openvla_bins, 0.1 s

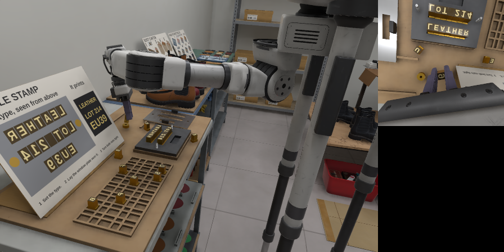R -224 -39 1030, 14 94 33, 10 31 -94, 17. Base. Camera 502, 6 -91 -42

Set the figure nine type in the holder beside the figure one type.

147 132 122 136 96 118 0 128 128 128
